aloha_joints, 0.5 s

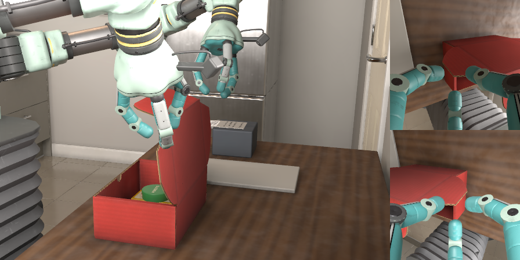R joints 107 23 -89 58 -91 107 -63, 605 -82 1013, -4 46 -88, -39 -82 -42, 28, tips 0 -23 146, 19 11 146, -18 11 146. L joints 104 51 -81 75 -102 115 -61, 557 295 1011, 8 -46 -88, 59 -70 42, 31, tips 0 23 147, 21 -12 147, -20 -12 147. Torso joints 229. Base. Camera 927 -748 1205, -36 90 -25, 93 38 2
[1.819, 0.893, -1.419, 1.302, -1.785, 2.008, -1.070, 0.22, 0.000, 0.023, 0.147, 0.021, -0.012, 0.147, -0.020, -0.012, 0.147, 1.859, 0.396, -1.562, 1.012, -1.594, 1.867, -1.098, 0.20, 0.000, -0.023, 0.146, 0.019, 0.011, 0.146, -0.018, 0.011, 0.146, 0.229, 0.000, 0.000, 0.000]

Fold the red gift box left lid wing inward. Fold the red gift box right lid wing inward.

[1.696, 0.947, -1.374, 1.519, -1.758, 1.770, -0.866, 0.21, 0.000, 0.024, 0.147, 0.021, -0.011, 0.147, -0.020, -0.012, 0.147, 1.751, 0.456, -1.499, 1.272, -1.637, 1.628, -0.857, 0.21, 0.000, -0.023, 0.146, 0.020, 0.011, 0.146, -0.020, 0.011, 0.147, 0.229, 0.000, 0.000, 0.000]
